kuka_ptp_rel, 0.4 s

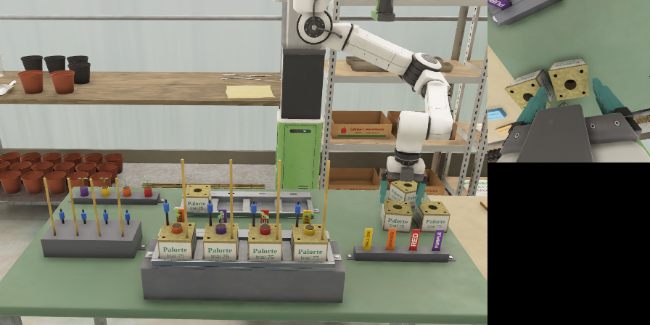R joints -85 70 103 94 -69 -79 -6, 702 238 89, -1 0 -100, -12 -99 0, 90. Torso joints 583. Base. Camera 1905 -155 738, -91 -4 -41, -5 100 0

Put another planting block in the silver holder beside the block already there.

PTP_REL {A1 0.06, A2 -0.40, A3 0.34, A4 -0.39, A5 0.36, A6 0.40, A7 0.62}
